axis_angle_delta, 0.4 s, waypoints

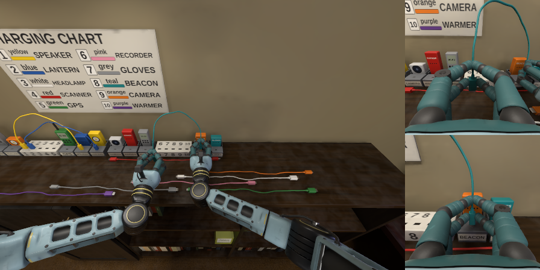R 611 9 79, 100 1 4, 1 -100 1, 0, tips 19 -3 131, 19 6 132, -19 10 131, -19 -12 131. L 522 184 110, 100 0 0, 0 -100 0, 0, tips 19 4 130, 19 -5 131, -19 -12 130, -19 14 131. Base. Head 0 43. Camera 136 1 576, 73 0 -68, 0 -100 0

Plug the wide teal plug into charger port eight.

right position: 0.1 0.0 -1.3; rotation: -0.08 0.99 -0.08 0.1; thumb: 0.0 2.7 -1.9; index: 0.0 -4.1 -3.4; middle: 0.0 -4.0 -3.0; ring: 0.0 3.9 -2.9
left position: 0.0 0.0 0.0; thumb: 0.0 -2.8 -1.9; index: 0.0 4.0 -3.4; middle: 0.0 3.8 -2.7; ring: 0.0 -3.9 -2.8
base: 0.0 0.0 0.0
head: 0.1 0.0
